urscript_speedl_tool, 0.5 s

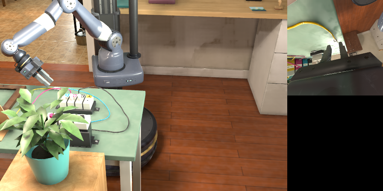R -433 762 1326, 70 71 -12, 17 0 99, 26. Base. Camera 802, 0 53 85, 100 0 0

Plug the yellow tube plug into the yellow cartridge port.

speedl(in_tool([0.000, 0.003, 0.066, 0.03, 0.00, 0.04]), a=5)
rq_move(194)
set_base([0.000, 0.000, 0.000])
